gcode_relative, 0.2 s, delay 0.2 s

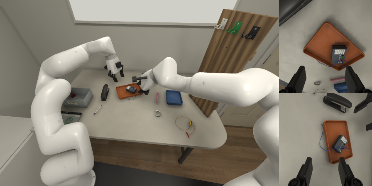R 544 92 1039, 25 56 -79, 85 26 45, 50. L 663 276 1014, -11 -26 -96, 93 -38 0, 72. Camera -20 13 1512, 73 11 -68, 15 -99 0

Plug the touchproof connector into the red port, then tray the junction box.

M2
